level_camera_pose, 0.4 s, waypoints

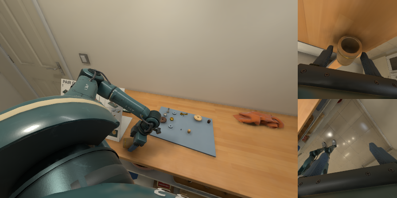R 636 186 -239, 0 100 0, 68 0 -73, 110. L -91 526 320, -53 85 0, 0 0 -100, 73. Base. Head 47 37. Camera 1440, 0 60 80, 100 0 0
R659547190500600500568500427110 L477631330447585500500500400073 B500500500 E500500

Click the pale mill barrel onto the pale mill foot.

L477633330447585500500500400073 E496499
